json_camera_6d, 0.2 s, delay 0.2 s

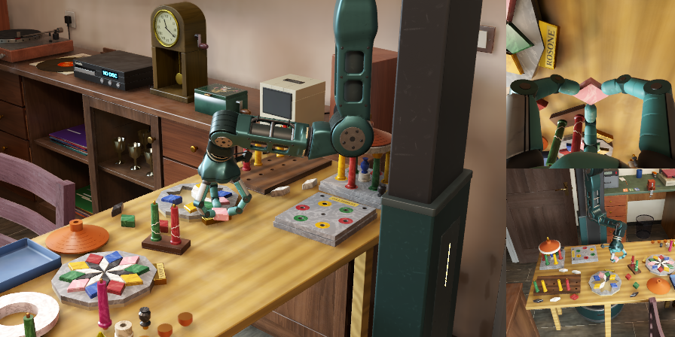R -77 107 1680, 0 93 36, 28 34 -90, 35, tips 0 -26 136, 23 13 136, -22 13 136. Base. Camera 1615, 0 -93 -37
{"arm": {"position": [-0.077, 0.107, 1.680], "rotation": [0.959, -0.104, 0.262, 0.282, 0.344, -0.896], "gripper": 0.035, "thumb": [0.000, -0.026, 0.136], "index": [0.023, 0.013, 0.136], "middle": [-0.022, 0.013, 0.136]}, "base": [0.000, 0.000, 0.000]}

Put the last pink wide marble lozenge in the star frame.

{"arm": {"position": [-0.106, 0.073, 1.769], "rotation": [0.919, -0.142, 0.369, 0.395, 0.336, -0.855], "gripper": 0.021, "thumb": [0.000, -0.022, 0.133], "index": [0.016, 0.009, 0.132], "middle": [-0.016, 0.009, 0.132]}, "base": [0.000, 0.000, 0.000]}
